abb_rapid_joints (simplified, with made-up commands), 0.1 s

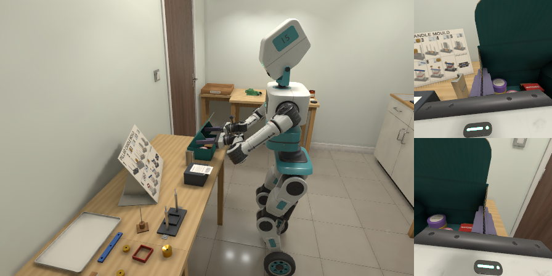R joints 25 38 -68 121 -43 -77 86, 532 -166 125, 98 -10 -15, -11 -99 -3, 2. L joints 55 24 -99 111 -29 -89 100, 546 44 125, 99 -3 -15, -3 -100 3, 2. Torso joints 364. Base. Camera 250 1441 810, 15 -89 -42, -99 -16 -1
T_ROB_R: MoveAbsJ [25.2,38.3,-67.5,120.8,-42.9,-77.0,86.3], v10, fine, tool0;
T_ROB_R: g_MoveTo 2.3;
T_ROB_L: MoveAbsJ [55.4,23.7,-98.9,110.8,-29.3,-89.5,100.3], v10, fine, tool0;
T_ROB_L: g_MoveTo 2.3;
Set_torso [364.5];
Set_base [0.0,0.0,0.0];

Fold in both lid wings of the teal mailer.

T_ROB_R: MoveAbsJ [25.4,38.3,-67.3,121.2,-41.8,-77.3,85.7], v20, fine, tool0;
T_ROB_R: g_MoveTo 0.0;
T_ROB_L: MoveAbsJ [55.5,23.6,-98.8,110.8,-28.6,-89.4,100.0], v20, fine, tool0;
T_ROB_L: g_MoveTo 24.3;
